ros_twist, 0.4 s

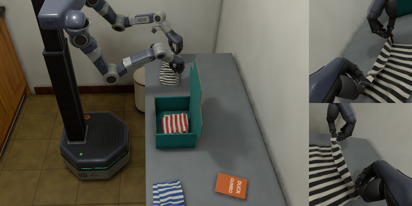R 578 -77 896, 8 5 -100, 82 56 10, 0, tips 15 44 122, 21 56 125, 4 54 124, -12 51 122, -28 53 109. L 590 107 897, 8 -6 -99, -77 63 -10, 0, tips 16 -43 122, 21 -58 125, 4 -57 125, -12 -53 122, -28 -55 109. Base. Camera 399 -1558 2044, 3 72 -69, 100 -4 0

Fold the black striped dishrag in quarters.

right_twist: {linear: {x: -0.073, y: 0.020, z: -0.038}, angular: {x: 0.03, y: -0.03, z: 0.01}}
right_gripper: {position: 0.000}
right_thumb: {thumb_x: 0.000, thumb_y: 0.000, thumb_z: 0.000}
right_index: {index_x: 0.000, index_y: 0.000, index_z: 0.000}
right_middle: {middle_x: 0.000, middle_y: 0.000, middle_z: 0.000}
right_ring: {ring_x: 0.000, ring_y: 0.000, ring_z: 0.000}
right_little: {little_x: 0.000, little_y: 0.000, little_z: 0.000}
left_twist: {linear: {x: -0.056, y: 0.015, z: -0.040}, angular: {x: -0.03, y: -0.02, z: -0.13}}
left_gripper: {position: 0.000}
left_thumb: {thumb_x: 0.000, thumb_y: 0.000, thumb_z: 0.000}
left_index: {index_x: 0.000, index_y: 0.000, index_z: 0.000}
left_middle: {middle_x: 0.000, middle_y: 0.000, middle_z: 0.000}
left_ring: {ring_x: 0.000, ring_y: 0.000, ring_z: 0.000}
left_little: {little_x: 0.000, little_y: 0.000, little_z: 0.000}
cmd_vel: {linear: {x: 0.000, y: 0.000}, angular: {z: 0.000}}
